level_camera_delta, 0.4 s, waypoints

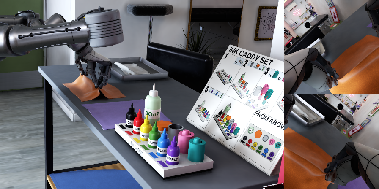R -138 468 1557, 4 100 2, 90 -4 43, 0, tips 17 40 135, 27 52 135, 9 53 136, -11 47 60. L -217 468 1727, 4 100 1, -93 4 -36, 0, tips 17 -41 135, 26 -53 136, 6 -51 136, -11 -47 60. Base. Camera 525, 2 31 95, 100 -6 0

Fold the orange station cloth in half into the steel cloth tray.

R503471500501498499500t503525491i496490495m496488493r500500500 L501471502501500499500t503478492i496511495m499510494r500500500
